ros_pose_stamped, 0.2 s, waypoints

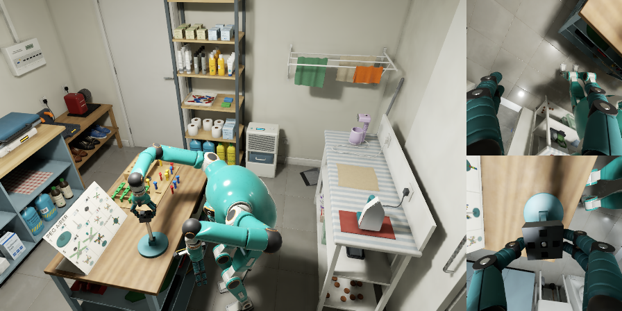R 488 -15 1068, -1 2 -100, -97 25 1, 53, tips 0 -36 145, 12 34 147, -12 34 147. L 321 420 1130, 0 0 -100, 0 -100 0, 126, tips 0 75 145, 12 -74 147, -12 -74 147. Base. Camera 418 1154 2201, -28 -77 -58, -94 35 -2
right_pose: {position: {x: 0.4881, y: -0.0149, z: 1.0682}, orientation: {x: -0.611, y: 0.791, z: 0.009, w: 0.003}}
right_gripper: {position: 0.0531}
right_thumb: {thumb_x: 0.0000, thumb_y: -0.0360, thumb_z: 0.1453}
right_index: {index_x: 0.0115, index_y: 0.0339, index_z: 0.1466}
right_middle: {middle_x: -0.0115, middle_y: 0.0344, middle_z: 0.1465}
left_pose: {position: {x: 0.3205, y: 0.4205, z: 1.1298}, orientation: {x: 1.000, y: 0.000, z: 0.001, w: 0.000}}
left_gripper: {position: 0.1261}
left_thumb: {thumb_x: 0.0000, thumb_y: 0.0751, thumb_z: 0.1455}
left_index: {index_x: 0.0115, index_y: -0.0741, index_z: 0.1465}
left_middle: {middle_x: -0.0115, middle_y: -0.0741, middle_z: 0.1465}
base: {forward: 0.0000, left: 0.0000, turn_left: 0.000}

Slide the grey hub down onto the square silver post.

right_pose: {position: {x: 0.4881, y: -0.0149, z: 1.0587}, orientation: {x: -0.611, y: 0.791, z: 0.009, w: 0.003}}
right_gripper: {position: 0.0380}
right_thumb: {thumb_x: 0.0000, thumb_y: -0.0239, thumb_z: 0.1428}
right_index: {index_x: 0.0115, index_y: 0.0239, index_z: 0.1446}
right_middle: {middle_x: -0.0115, middle_y: 0.0263, middle_z: 0.1455}
